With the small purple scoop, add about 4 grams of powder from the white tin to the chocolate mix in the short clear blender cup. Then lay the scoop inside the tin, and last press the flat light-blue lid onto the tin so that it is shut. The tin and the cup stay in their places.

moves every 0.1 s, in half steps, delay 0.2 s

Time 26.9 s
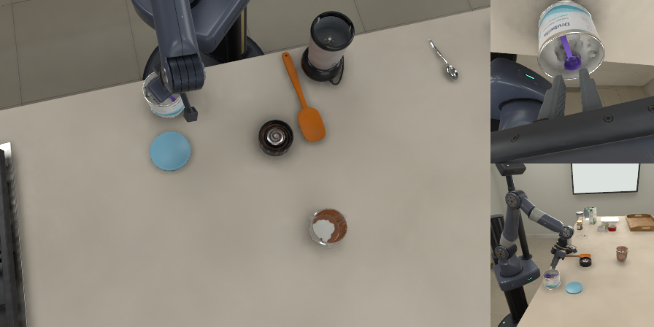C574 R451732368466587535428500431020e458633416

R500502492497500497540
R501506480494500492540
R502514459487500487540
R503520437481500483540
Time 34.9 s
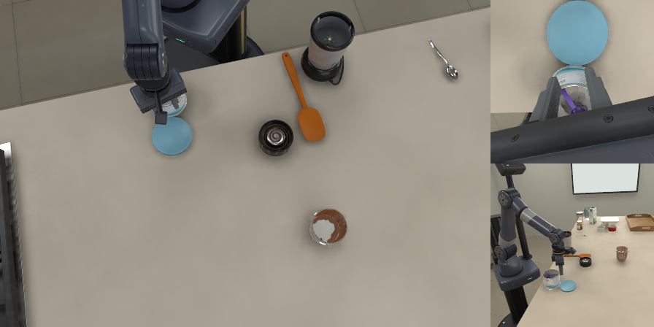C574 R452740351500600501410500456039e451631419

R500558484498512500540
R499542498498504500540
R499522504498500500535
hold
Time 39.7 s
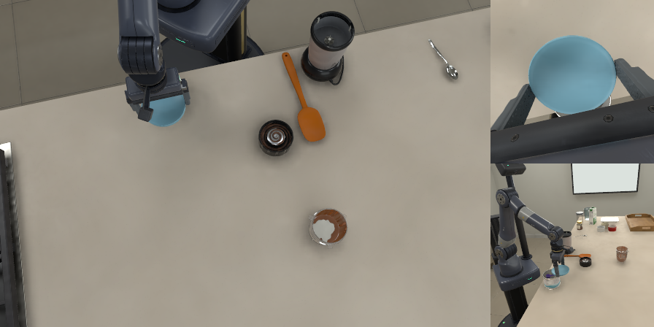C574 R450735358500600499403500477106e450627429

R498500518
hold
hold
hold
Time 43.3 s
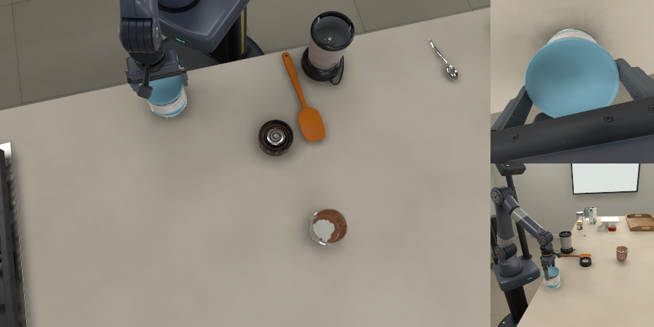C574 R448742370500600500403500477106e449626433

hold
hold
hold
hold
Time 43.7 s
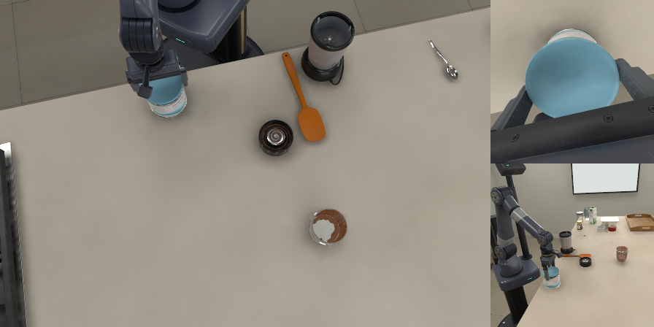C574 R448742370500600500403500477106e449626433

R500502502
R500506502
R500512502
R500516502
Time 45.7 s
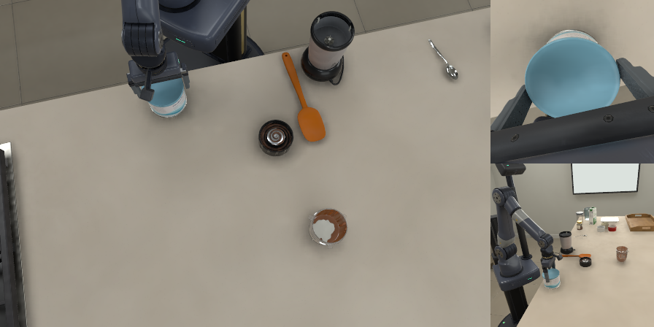C574 R448746370500600500403500477110e449627430

R498490500
R500480502
R499468504
R500462502
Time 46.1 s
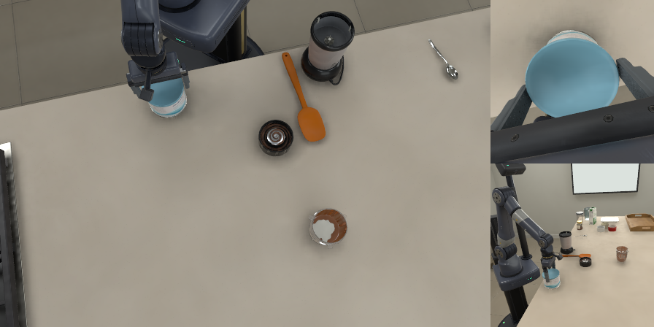C574 R448745370500600500403500477110e449627431

R500468502
R500480502
hold
hold
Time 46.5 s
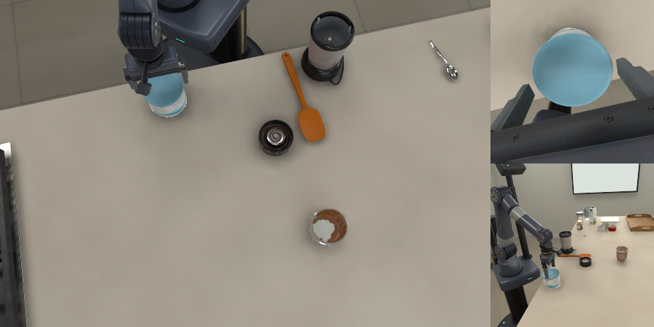C574 R448738370500600500403500477110e450625436

hold
hold
hold
hold
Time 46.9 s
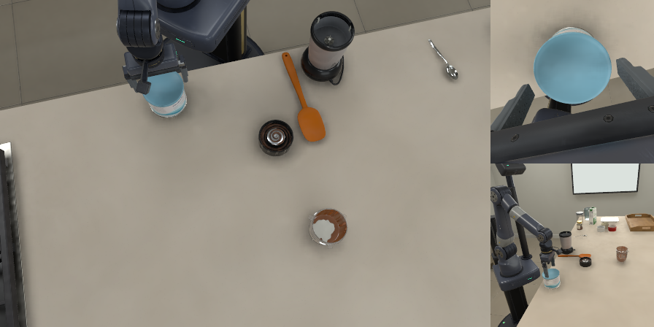C574 R448737370500600500403500477110e450625436

hold
R498498500500500500465
hold
hold
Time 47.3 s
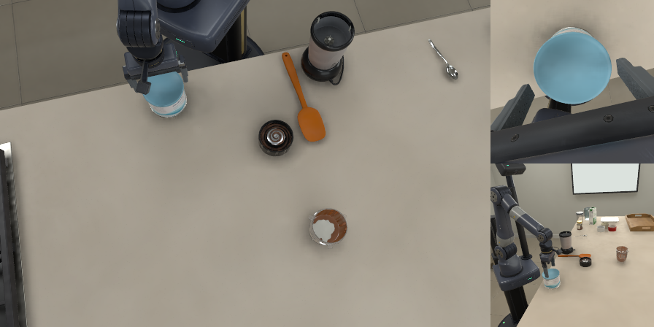C574 R448738370500600500403500477109e450625436

R500500502
hold
hold
R500500502
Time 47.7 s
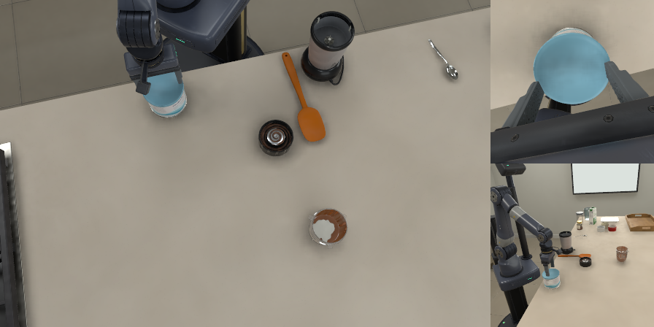C574 R448737370500600500403500477075e450625436

R500506502
R498512501
R498518501
R500520502
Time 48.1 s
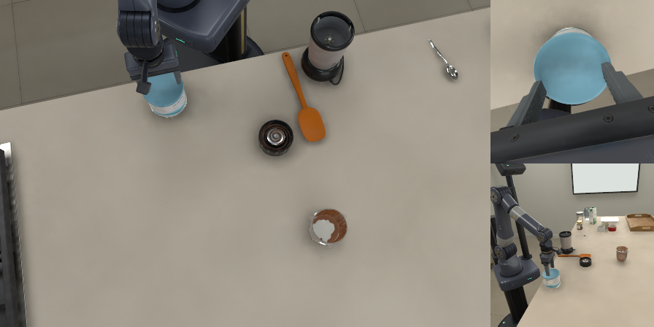C574 R448738370500600500403500477075e450626435

R500520500
R500518500
R500524502
R500530502
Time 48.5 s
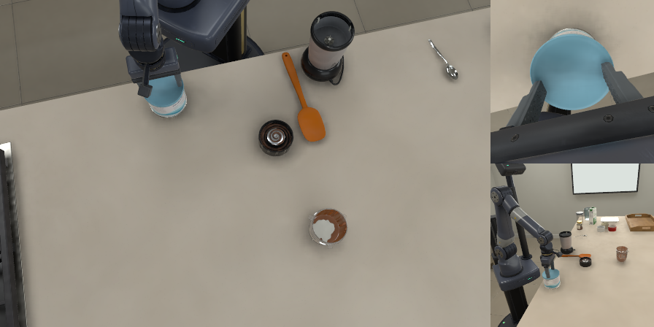C574 R448741370500600500403500477075e450626433

R500534502
hold
R500528502
R500516502
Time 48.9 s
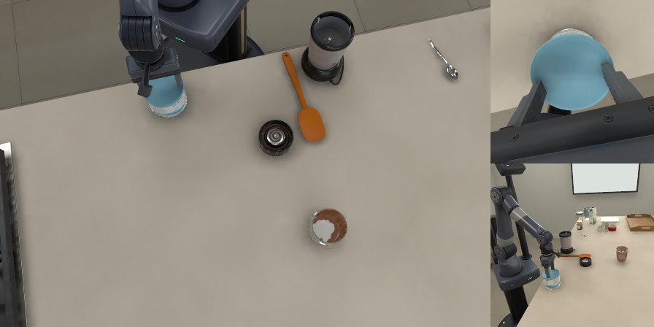C574 R448741370500600499403500477075e449626433

R500498502
R500482502
R500474502
R498478501
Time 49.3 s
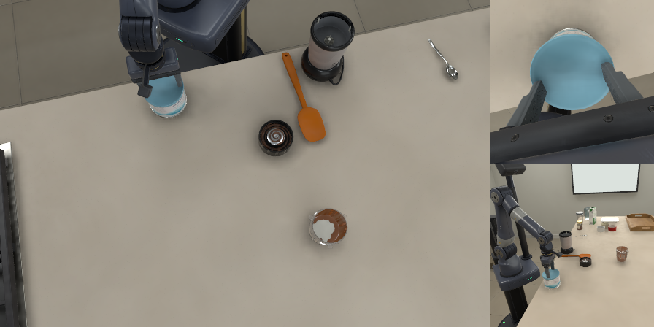C574 R448741370500600500403500477075e450626434

hold
hold
R500500500
hold
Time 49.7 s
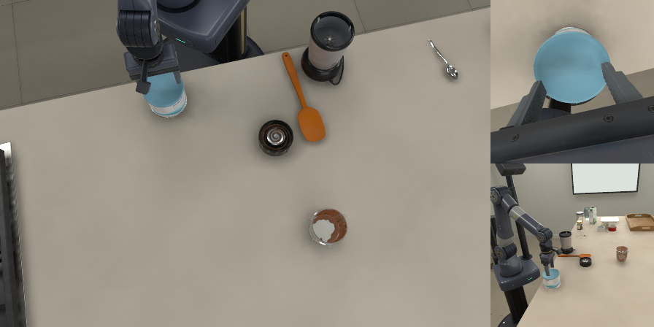C574 R448737370500600500403500477075e450625436

hold
hold
hold
hold
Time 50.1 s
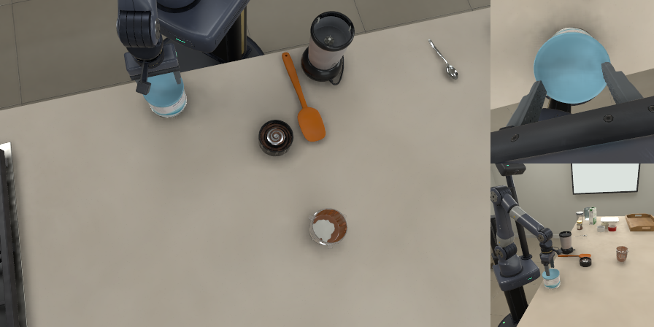C574 R448737370500600500403500477075e450625436

hold
R500500502500500500535
hold
hold
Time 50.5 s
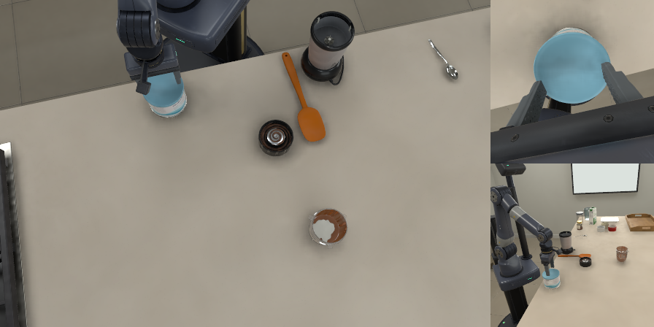C574 R448737370500600500403500477075e450625436

hold
hold
R498498501
hold
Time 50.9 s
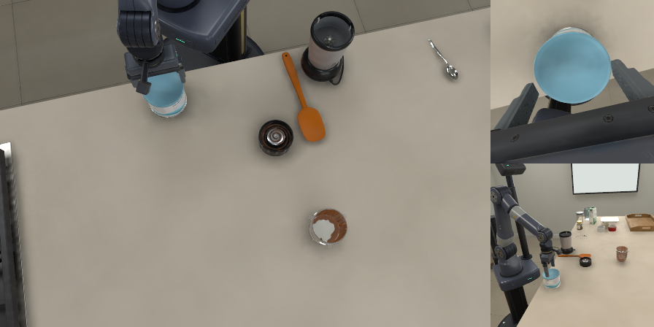C574 R448738370500600500403500477107e450625436

hold
R500500500
R500500498
R501500494
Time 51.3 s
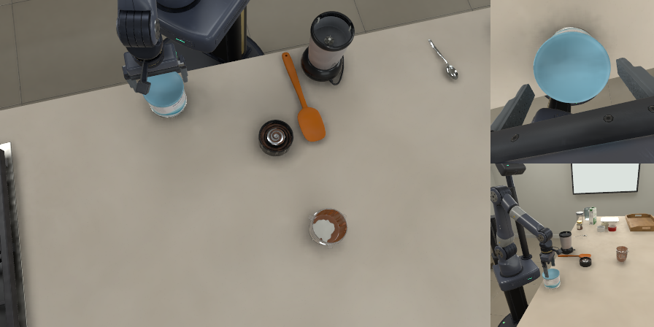C574 R448737370500600500403500477110e450625436

R503500488
R504500484
R502500482
R501508486
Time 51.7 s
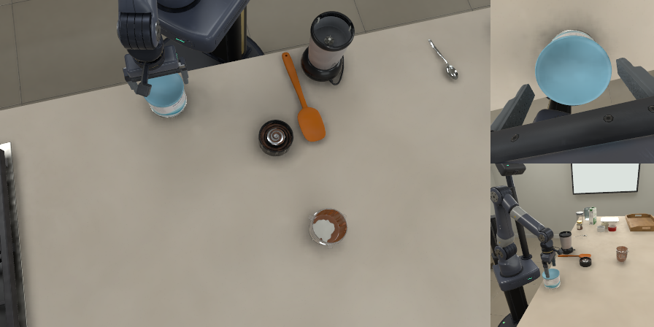C574 R449738368500600500403500477110e450626434

R501520494
R500526502
R496522509
R494514515
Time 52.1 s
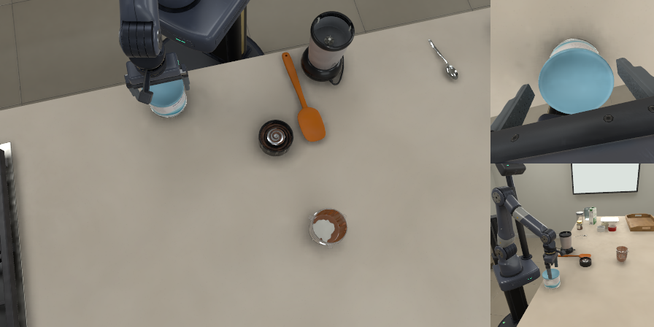C574 R449740366500600500403500477110e450627430

R495506521
R495502519
R496500516
R496500507
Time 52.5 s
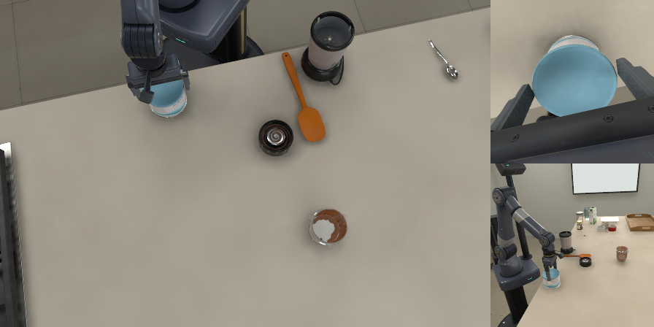C574 R448743369500600500403500477110e450627431

hold
R500500502
hold
hold
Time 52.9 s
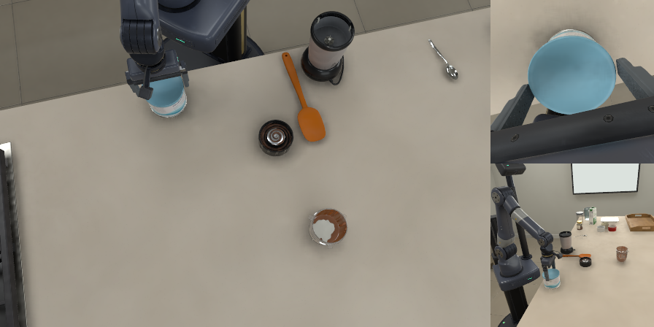C574 R448743370500600500403500477110e450627432

hold
hold
hold
hold
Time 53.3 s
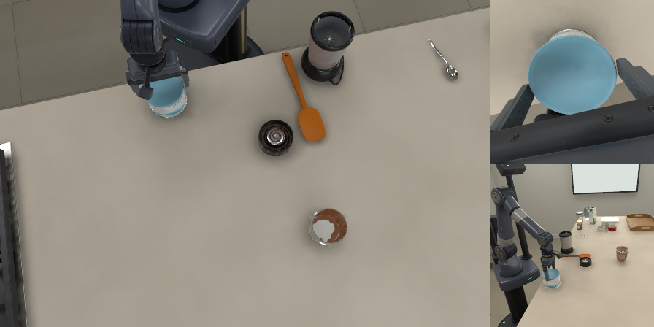C574 R448744370500600500403500477110e450627432

hold
hold
R500500502500500500460
R500500502500500500460
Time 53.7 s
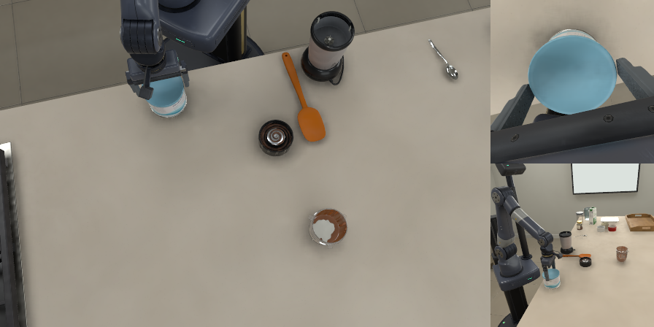C574 R448743370500600500403500477110e450627432

R498498501500500500460
R498498501500500500490
R500498502500500500490
R500498502500500500490
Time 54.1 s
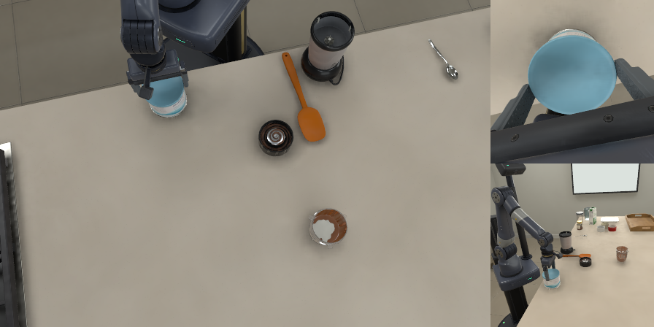C574 R448744370500600500403500477106e450627432

hold
R498494500
R500490500
R500488502
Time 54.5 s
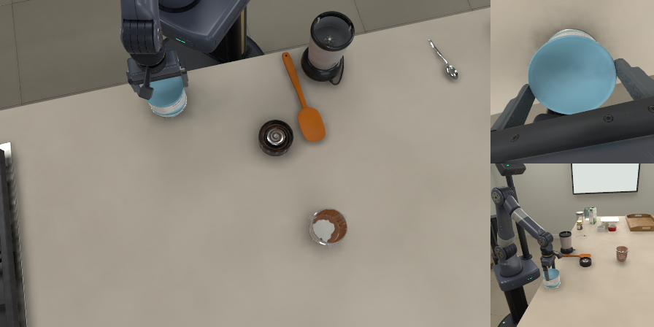C574 R448744370500600500403500477105e450626432

R500490502
R498492501
hold
hold
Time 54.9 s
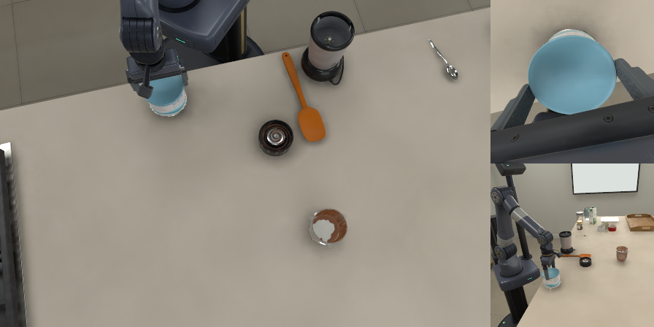C574 R448742370500600500403500477105e450626433

hold
hold
hold
hold
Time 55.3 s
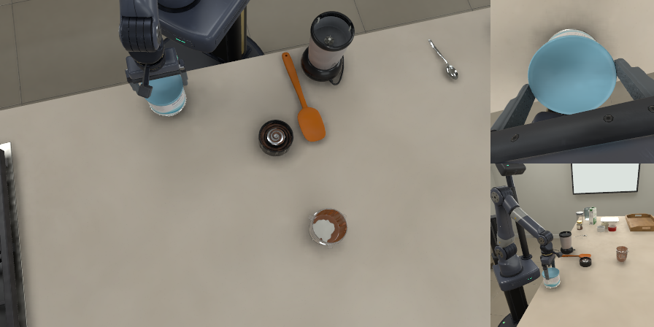C574 R448742370500600500403500477105e450626433

hold
hold
hold
hold
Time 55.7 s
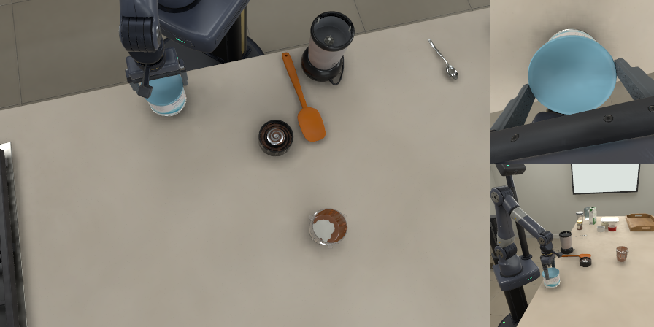C574 R448742370500600500403500477105e450626433

hold
hold
hold
R500506500
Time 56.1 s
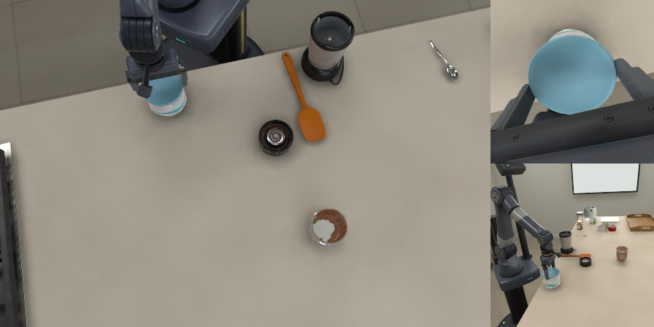C574 R448742370500600500403500477105e450626433

R500512500
R500510502
R499506504
hold
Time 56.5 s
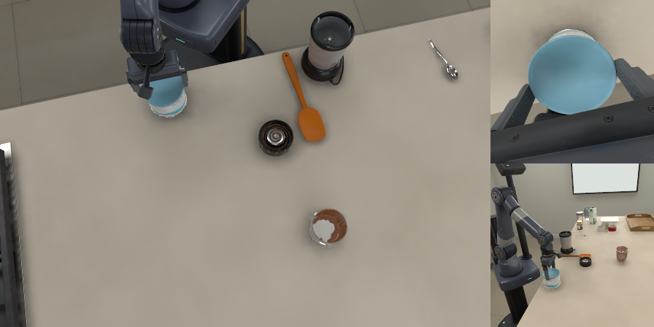C574 R448743370500600500403500477105e450627431

hold
hold
hold
R500504502500500500510
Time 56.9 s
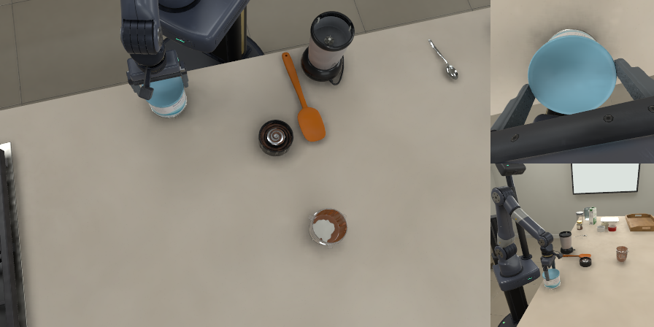C574 R448744370500600500403500477105e450627432

hold
hold
hold
hold
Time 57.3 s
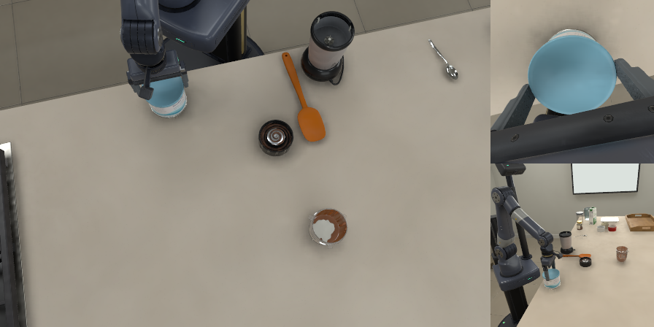C574 R448744370500600500403500477105e450627431

hold
hold
R498488501
R498472501
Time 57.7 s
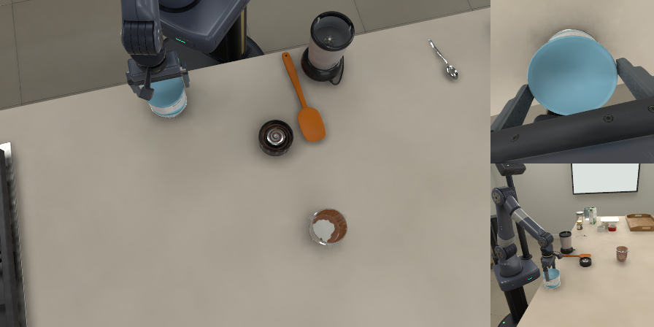C574 R448744370500600500403500477110e450627431

R499446512
R502420527
R503408538
R504408542
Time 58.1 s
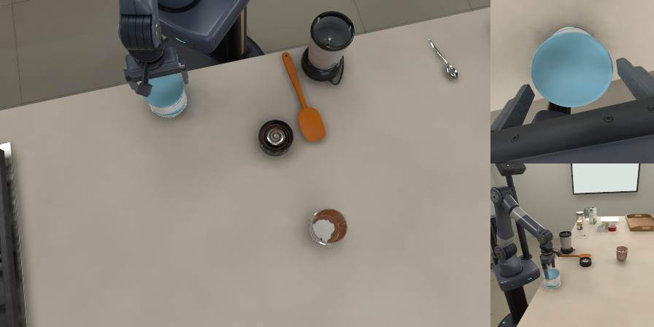C574 R448738371500600500403500477110e450625436

R502430535
R500454525
R499476512
hold
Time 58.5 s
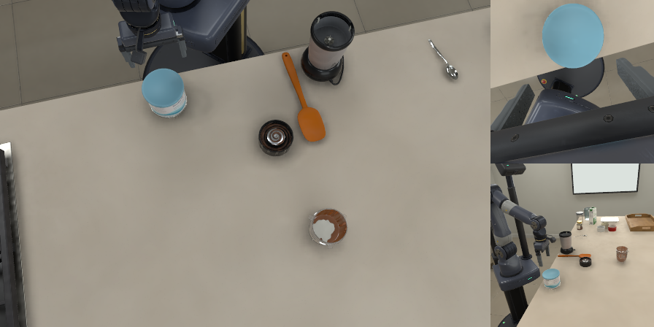C574 R449719379500600499403500477110e450623457

hold
hold
hold
hold
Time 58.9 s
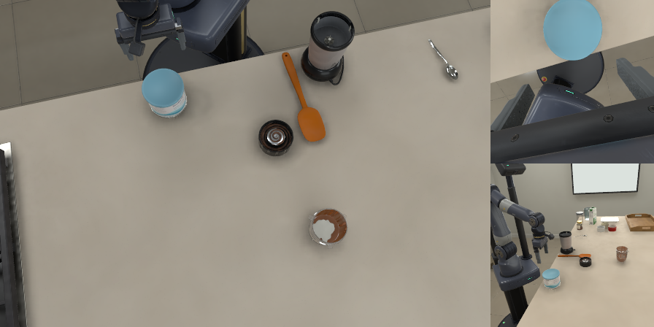C574 R449717380500600500403500477110e450623458

R498500500
hold
R500500500
hold
